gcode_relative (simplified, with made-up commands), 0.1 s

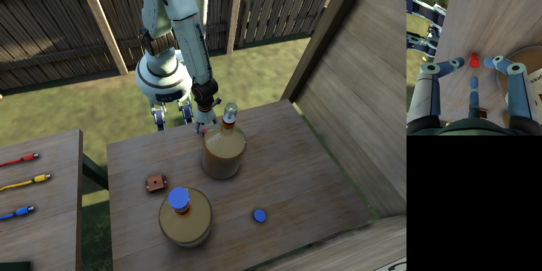R 316 133 744, 1 1 -100, 100 5 1, 43, tips 0 -29 146, 25 15 146, -26 15 146. Base. Camera 803 4 1497, -51 13 -85, 24 97 0

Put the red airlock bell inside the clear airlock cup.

G91 G1 X0.2 Y-0.3 Z-7.2 A0.0 B0.0 C0.0 S36.6
M100 (thumb) 0.0 4.3 -1.2
M100 (index) -4.9 -2.7 -1.1
M100 (middle) 5.4 -3.1 -1.1
